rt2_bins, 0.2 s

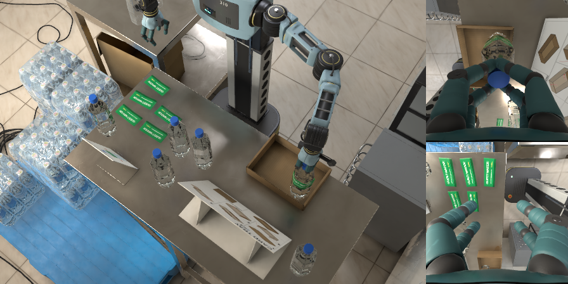R 314 -171 343, 0 0 -100, -100 -1 0, 56, tips 19 -36 131, 19 36 131, -19 36 131, -19 -36 131. L 422 622 279, -1 -1 -100, 100 0 -1, 0, tips 21 4 128, 19 -6 129, -19 -5 129, -19 9 130. Base. Camera 1160 855 1840, -35 -32 -88, -60 80 -5

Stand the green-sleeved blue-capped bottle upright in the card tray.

0 128 128 128 128 128 128 127 128 128 128 128 128 128 128 128 128 128 128 128 129 128 123 128 128 128 255 128 128 128 128 128 128 128 128 128 128 128 128 128 128 128
